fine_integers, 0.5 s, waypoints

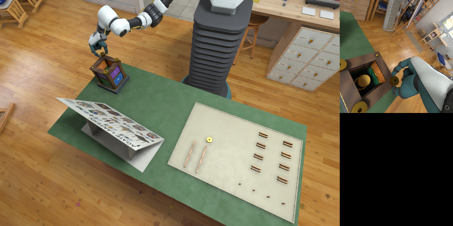R 495 -573 173, -3 0 -100, 37 -93 -1, 13, tips 6 28 125, 25 67 126, 7 44 69, -10 42 61, -22 41 55. Base. Camera 1055 46 823, -43 -19 -88, -33 94 -4
49500,-57286,17344,-30827,-5917,402,1283,624,2760,12461,2531,6692,12550,672,4392,6906,-1019,4217,6150,-2195,4119,5547,0,0,0

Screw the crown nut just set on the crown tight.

49494,-57283,17341,-30825,-5916,402,0,1198,4537,12310,2402,4954,12198,668,4390,6825,-1028,4211,6075,-2144,4123,5506,-5,-1,-5
